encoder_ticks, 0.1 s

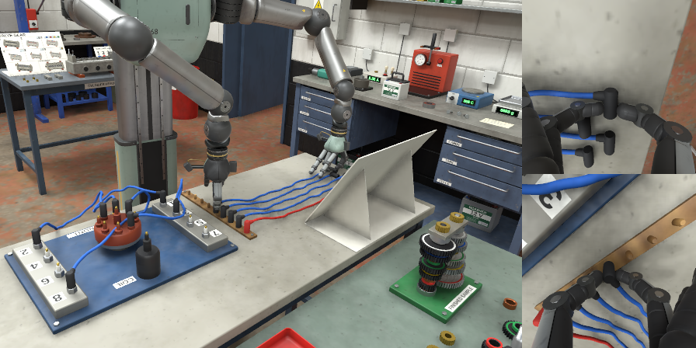R joints 84 1 -126 88 -54 -5 21, 434 11 44, 0 0 -100, -91 40 0, 14, tips 0 -16 145, 23 103 129, 0 15 147, -23 100 131. L joints 74 76 -124 85 -40 0 15, 367 565 7, 2 -1 -100, -8 100 -1, 14, tips 0 19 129, 23 -102 130, 0 -13 131, -23 -102 129. Torso joints 914. Base. Camera 1455 -568 672, -74 53 -41, 56 82 6
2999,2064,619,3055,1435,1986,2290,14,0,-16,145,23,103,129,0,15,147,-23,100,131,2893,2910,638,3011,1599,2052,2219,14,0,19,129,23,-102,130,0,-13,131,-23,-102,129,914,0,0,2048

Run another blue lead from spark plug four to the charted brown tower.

2998,2064,619,3054,1435,1986,2289,0,0,-7,141,23,100,131,0,1,140,-23,101,130,2893,2909,639,3011,1598,2052,2219,0,0,15,129,23,-103,129,0,-8,131,-23,-102,129,914,0,0,2048
